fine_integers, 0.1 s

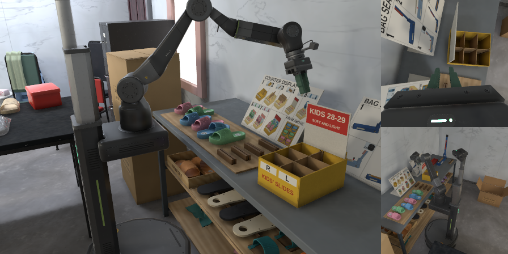R 623 -435 308, 6 -40 -91, -96 -28 5, 22. Base. Camera -251 -1360 621, 37 86 -35, 91 -40 -4
62341,-43500,30821,22632,-16792,4283,2222,0,0,0

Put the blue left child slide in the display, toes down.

62019,-38013,29947,23673,-16029,3435,2222,-6,-15,-1
